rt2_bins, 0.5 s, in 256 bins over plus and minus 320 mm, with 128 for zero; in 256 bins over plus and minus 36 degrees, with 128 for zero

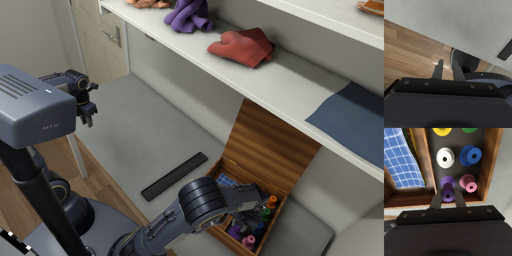R 351 -439 907, 0 0 -100, -13 -99 0, 29. L 361 317 1042, 0 0 -100, 0 -100 0, 23. Base. Camera -142 -393 1835, 65 28 -70, 48 -87 10

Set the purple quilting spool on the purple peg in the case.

0 128 129 128 128 128 128 199 128 128 128 128 128 128 202 128 128 128
